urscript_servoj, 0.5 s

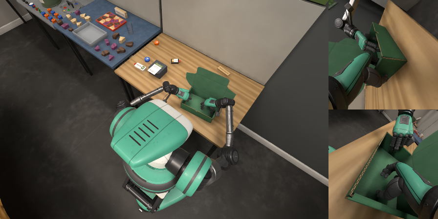R joints 58 22 -42 77 76 -83 -56, 550 -53 18, 0 0 -100, 0 100 0, 48, tips 14 15 125, 23 78 125, 6 78 125, -10 40 66, -21 39 60. L joints 34 42 -29 110 65 -60 -59, 538 123 38, 50 -2 -87, -9 99 -7, 7, tips 14 -33 123, 24 -55 124, 6 -56 124, -10 -44 55, -22 -42 50. Torso joints 206. Base. Camera -95 -187 1124, 37 31 -88, 59 -80 -4
servoj([1.0134, 0.3840, -0.7281, 1.3429, 1.3216, -1.4504, -0.9782]) # right
rq_move(129) # right
set_thumb([0.014, 0.015, 0.125]) # right
set_index([0.023, 0.078, 0.125]) # right
set_middle([0.006, 0.078, 0.125]) # right
set_ring([-0.010, 0.040, 0.066]) # right
set_little([-0.021, 0.039, 0.060]) # right
servoj([0.5998, 0.7301, -0.5071, 1.9256, 1.1324, -1.0437, -1.0278]) # left
rq_move(235) # left
set_thumb([0.014, -0.033, 0.123]) # left
set_index([0.024, -0.055, 0.124]) # left
set_middle([0.006, -0.056, 0.124]) # left
set_ring([-0.010, -0.044, 0.055]) # left
set_little([-0.022, -0.042, 0.050]) # left
set_torso([0.206])
set_base([0.000, 0.000, 0.0000])

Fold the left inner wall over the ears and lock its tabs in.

servoj([1.0327, 0.3918, -0.7151, 1.3771, 1.3341, -1.4808, -0.9421]) # right
rq_move(130) # right
set_thumb([0.017, 0.016, 0.125]) # right
set_ring([-0.010, 0.040, 0.065]) # right
servoj([0.6327, 0.7420, -0.4955, 1.9500, 1.1541, -1.0943, -0.9946]) # left
rq_move(164) # left
set_thumb([0.014, -0.019, 0.124]) # left
set_index([0.024, -0.073, 0.125]) # left
set_middle([0.006, -0.073, 0.125]) # left
set_ring([-0.010, -0.043, 0.060]) # left
set_little([-0.021, -0.040, 0.055]) # left
set_base([0.000, 0.000, 0.0001])
